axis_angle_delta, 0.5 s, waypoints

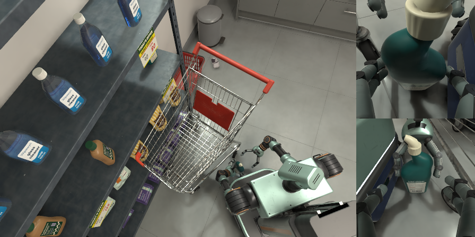R 338 -53 179, -20 77 -61, 97 26 0, 103, tips 0 -61 146, 12 60 147, -12 60 147. L 322 28 117, 15 -76 -64, -98 -20 0, 102, tips 0 60 145, 12 -59 147, -12 -59 147. Camera 41 387 1987, 43 -2 -90, -33 -93 -13

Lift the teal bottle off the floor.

right position: 0.0 0.0 0.0; gripper: 10.4; thumb: 0.0 0.0 0.0; index: 0.0 0.0 0.0; middle: 0.0 0.0 0.0
left position: -0.1 3.5 11.6; rotation: -0.98 -0.08 -0.17 14.1; gripper: 10.2; thumb: 0.0 0.0 0.0; index: 0.0 0.0 0.0; middle: 0.0 0.0 0.0
